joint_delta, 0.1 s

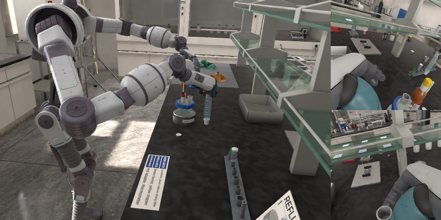R joints 37 56 -23 117 35 -64 91, 718 -306 1096, 40 53 -75, 80 -60 0, 13, tips 21 33 153, 23 77 155, 9 55 79. L joints 91 58 -92 86 144 -49 -16, 701 209 1085, -40 -65 -65, -85 53 -1, 119, tips 21 14 152, 30 -130 154, 6 -130 154. Torso joints 547. Base. Camera 364 -1474 1512, 11 92 -39, 99 -11 3

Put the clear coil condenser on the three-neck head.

R543443462531452426529487t501514497i502487496m500500500 L501501500501500500501500t500500500i500500500m500500500 B500500500
